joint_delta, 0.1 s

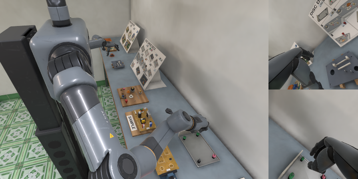R joints 16 65 -52 107 -1 -31 76, 577 -241 103, 26 9 -96, 95 14 27, 19, tips 16 29 124, 25 65 125, 6 64 125, -13 40 67. L joints -35 42 34 95 47 -31 -13, 314 752 134, 15 36 -92, -92 -30 -27, 96, tips 17 13 122, 29 -106 123, 6 -107 125, -18 -107 121. Torso joints 770. Base. Camera 151 -638 714, 21 78 -60, 97 -26 0

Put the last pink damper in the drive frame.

R456458511526404521488500t500500500i500500500m500500500r500500499 L500500500499500500500500t500500500i500500500m500500500r500500500 B500500500
